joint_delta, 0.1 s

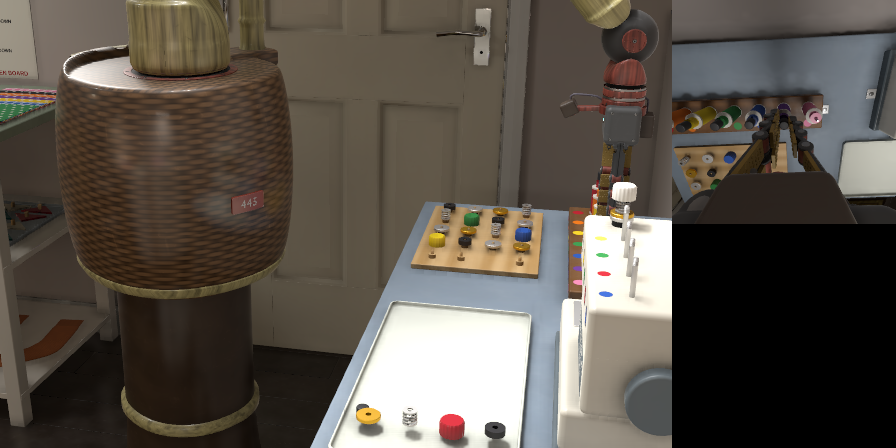R joints -41 48 29 62 0 41 7, 565 457 126, 0 0 -100, 56 -83 0, 14. Torso joints 363. Base. Camera 1300 -800 608, -70 63 -34, 67 74 -1

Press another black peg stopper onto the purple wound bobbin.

R500505500497500498500486 B500500500
